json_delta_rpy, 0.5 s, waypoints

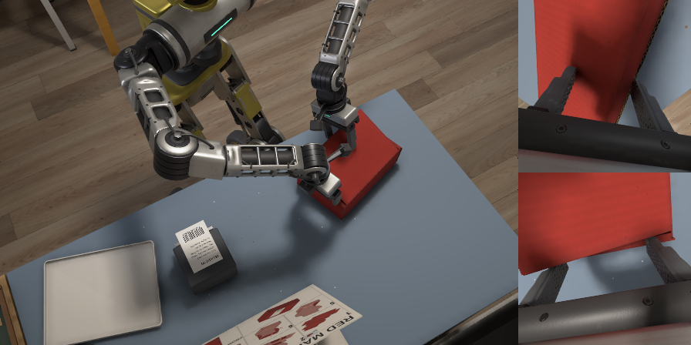R 512 -104 87, 1 22 -97, 100 -5 0, 96. L 474 30 113, 31 -1 -95, -95 5 -31, 68. Base. Camera 792 -608 1235, -33 34 -88, 76 65 -4

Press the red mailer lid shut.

{"right": {"position": {"x": -0.8, "y": -1.4, "z": -13.6}, "rotation": {"roll": -0.7, "pitch": 0.4, "yaw": -0.2}}, "left": {"position": {"x": -16.8, "y": 0.6, "z": -18.9}, "rotation": {"roll": 0.4, "pitch": 14.1, "yaw": 0.2}, "grip": 0.76}, "base": {"forward": -0.5, "left": 0.0, "turn_left": 0.0}}
